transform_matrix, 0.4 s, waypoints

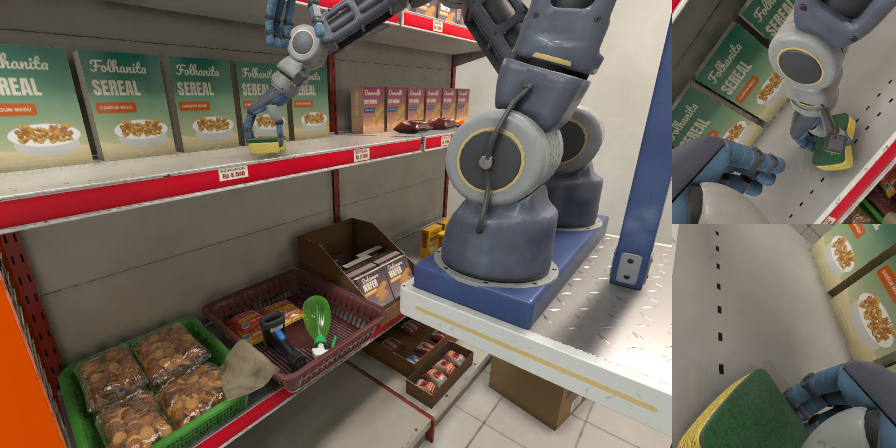R 707 172 1219, 0 1 -100, 71 71 1, 46, tips 13 8 105, 18 67 106, 3 66 105, -11 65 103. L 526 200 1398, 0 0 -100, -100 0 0, 81, tips 13 10 103, 18 -89 104, 3 -89 105, -11 -90 102. Camera 26 607 1281, 69 -65 -31, -69 -72 -4
right matrix: -0.709 0.706 0.004 0.707 0.706 0.709 0.005 0.172 0.000 0.007 -1.000 1.219; gripper: 0.046; thumb: 0.013 0.008 0.105; index: 0.018 0.067 0.106; middle: 0.003 0.066 0.105; ring: -0.011 0.065 0.103
left matrix: 0.000 -1.000 -0.002 0.526 -1.000 0.000 -0.001 0.200 0.001 0.002 -1.000 1.398; gripper: 0.081; thumb: 0.013 0.010 0.103; index: 0.018 -0.089 0.104; middle: 0.003 -0.089 0.105; ring: -0.011 -0.090 0.102

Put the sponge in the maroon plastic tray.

right matrix: -0.798 0.603 0.005 0.636 0.603 0.798 0.006 0.144 -0.001 0.007 -1.000 1.241; gripper: 0.030; thumb: 0.013 0.015 0.105; index: 0.018 0.062 0.105; middle: 0.003 0.064 0.105; ring: -0.010 0.063 0.103
left matrix: 0.000 -1.000 -0.001 0.525 -1.000 0.000 0.000 0.200 0.000 0.001 -1.000 1.399
